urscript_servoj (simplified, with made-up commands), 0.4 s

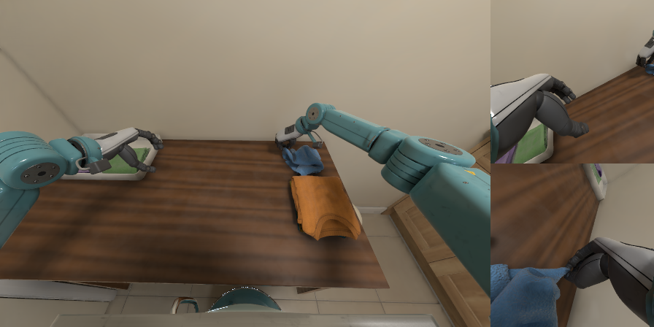R joints 81 22 -83 47 95 -50 -65, 671 -176 865, 27 -21 -94, 24 96 -14, 0, tips 15 44 122, 22 56 125, 4 53 123. L joints 18 54 -2 136 49 -71 46, 464 252 1023, 24 -34 -91, -97 1 -26, 57, tips 15 -11 125, 21 -83 125, 4 -83 125. Torso joints 300. Base. Head 0 49. Camera 149 0 1353, 66 0 -75, 0 -100 0
right: servoj([1.4171, 0.3878, -1.4489, 0.8206, 1.6599, -0.8765, -1.1423])
right: rq_move(255)
right: set_thumb([0.015, 0.044, 0.122])
right: set_index([0.022, 0.056, 0.125])
right: set_middle([0.004, 0.053, 0.123])
left: servoj([0.3178, 0.9419, -0.0276, 2.3815, 0.8564, -1.2416, 0.7989])
left: rq_move(104)
left: set_thumb([0.015, -0.011, 0.125])
left: set_index([0.021, -0.083, 0.125])
left: set_middle([0.004, -0.083, 0.125])
set_torso([0.300])
set_base([0.000, 0.000, 0.0000])
set_head([-0.0007, 0.8495])

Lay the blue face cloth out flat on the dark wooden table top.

right: servoj([1.4926, 0.3989, -1.4815, 0.9864, 1.5469, -0.8522, -0.6850])
right: set_thumb([0.018, 0.056, 0.117])
right: set_index([0.020, 0.045, 0.120])
right: set_middle([0.004, 0.052, 0.122])
left: servoj([0.2264, 0.9374, 0.0653, 2.2930, 1.0307, -1.1005, 0.6805])
left: set_index([0.021, -0.082, 0.125])
left: set_middle([0.004, -0.083, 0.124])
set_head([0.0012, 0.8501])
